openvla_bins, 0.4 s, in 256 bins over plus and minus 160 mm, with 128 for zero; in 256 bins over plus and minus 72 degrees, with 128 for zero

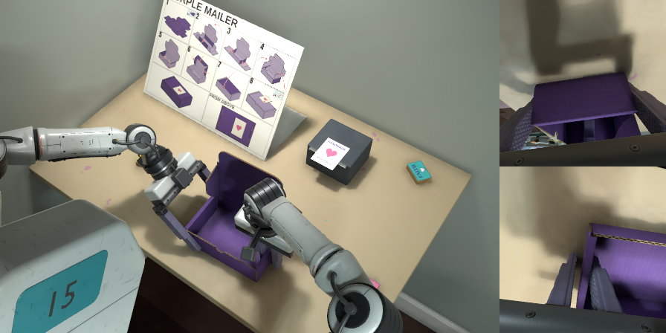R 47 201 1207, 8 55 83, -84 -41 35, 20. L -87 133 1261, 57 74 36, 54 -66 51, 120. Base. Camera 1087, -1 -62 -78

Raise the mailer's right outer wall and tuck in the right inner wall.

123 101 90 127 127 129 41 128 128 128 128 128 128 230 128 128 128
